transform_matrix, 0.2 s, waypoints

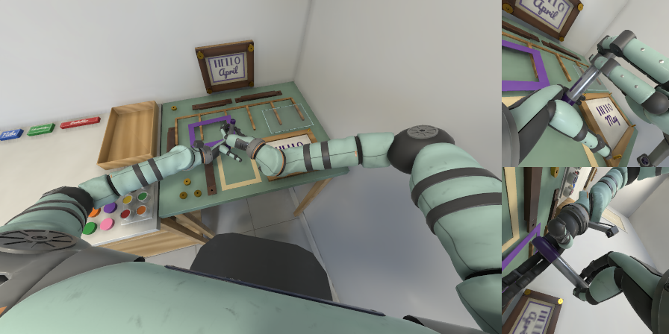R 495 155 155, 89 39 -22, -31 90 31, 12, tips 13 27 104, 18 51 105, 3 52 105. L 466 118 76, -3 -99 -15, -96 -1 28, 81, tips 13 11 103, 18 -89 104, 3 -89 105. Base. Head 10 53. Camera 119 14 571, 50 11 -86, 18 -98 -2
right matrix: -0.321 -0.315 0.893 0.495 0.202 0.898 0.390 0.155 -0.925 0.306 -0.225 0.155; gripper: 0.012; thumb: 0.013 0.027 0.104; index: 0.018 0.051 0.105; middle: 0.003 0.052 0.105
left matrix: 0.276 -0.961 -0.032 0.466 -0.156 -0.012 -0.988 0.118 0.948 0.278 -0.154 0.076; gripper: 0.081; thumb: 0.013 0.011 0.103; index: 0.018 -0.089 0.104; middle: 0.003 -0.089 0.105
base: 0.000 0.000 0.000
head: 0.180 0.932

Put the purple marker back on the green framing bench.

right matrix: -0.324 -0.309 0.894 0.494 0.202 0.901 0.385 0.156 -0.924 0.306 -0.230 0.154; gripper: 0.000; thumb: 0.014 0.039 0.100; index: 0.017 0.043 0.102; middle: 0.003 0.048 0.103
left matrix: 0.270 -0.962 -0.033 0.466 -0.160 -0.011 -0.987 0.119 0.950 0.272 -0.157 0.077; thumb: 0.013 0.010 0.103; middle: 0.004 -0.089 0.105
head: 0.178 0.928
